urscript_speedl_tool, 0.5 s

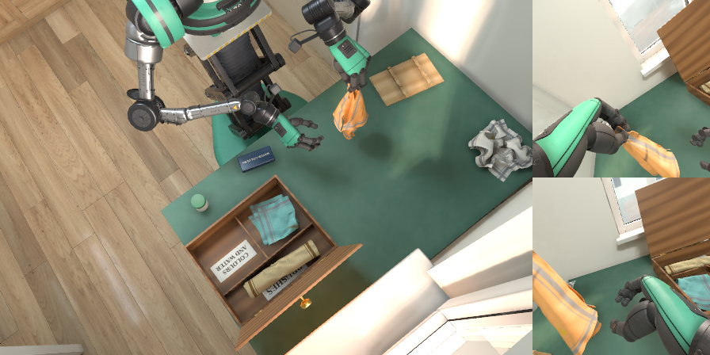R 4 1239 584, 79 57 20, 25 -1 -97, 30, tips 15 24 125, 24 69 125, 6 70 125, -10 40 66, -21 39 59. L 101 1046 625, 12 98 -13, -65 18 74, 0, tips 15 -44 123, 24 -52 125, 6 -53 124, -10 -43 56, -22 -42 51. Base. Camera 2203, -11 93 34, 99 12 0

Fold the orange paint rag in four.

speedl(in_tool([0.019, 0.017, 0.053, -0.05, 0.15, 0.03]), a=5) # right
rq_move(189) # right
set_thumb([0.000, 0.005, 0.000]) # right
set_index([0.001, -0.005, 0.001]) # right
set_middle([0.000, -0.005, 0.000]) # right
set_ring([-0.002, 0.000, 0.001]) # right
set_little([0.000, 0.000, 0.000]) # right
speedl(in_tool([0.000, 0.000, 0.000, 0.00, 0.00, 0.00]), a=5) # left
rq_move(255) # left
set_thumb([0.000, 0.000, 0.000]) # left
set_index([0.000, 0.000, 0.000]) # left
set_middle([0.000, 0.000, 0.000]) # left
set_ring([0.000, 0.000, 0.000]) # left
set_little([0.000, 0.000, 0.000]) # left
set_base([0.000, 0.000, 0.000])
